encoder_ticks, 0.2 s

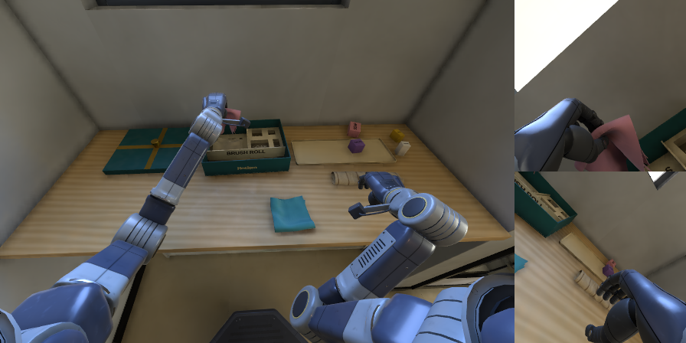R joints -35 21 71 132 3 -91 -40, 418 -337 948, 25 -19 -95, 96 -7 26, 50, tips 15 14 125, 21 79 125, 4 80 125, -13 79 122, -27 82 109. L joints 8 53 -37 69 -10 -43 39, 761 85 1030, 66 -2 -75, -75 3 -66, 0, tips 16 -42 123, 21 -57 125, 5 -56 124, -13 -51 122, -27 -53 109. Torso joints 554. Base. Camera 113 -4 1414, 67 -4 -74, -5 -100 0
1644,2285,2856,3555,2087,1015,1593,50,15,14,125,21,79,125,4,80,125,-13,79,122,-27,82,109,2136,2656,1622,2830,1933,1553,2493,0,16,-42,123,21,-57,125,5,-56,124,-13,-51,122,-27,-53,109,554,0,0,2048

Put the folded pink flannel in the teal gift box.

1644,2285,2857,3557,2088,1014,1593,50,15,14,125,21,79,125,4,80,125,-13,79,122,-27,81,109,2121,2678,1630,2762,1926,1599,2505,0,17,-56,116,20,-44,120,5,-52,122,-13,-51,122,-27,-53,109,554,0,0,2048
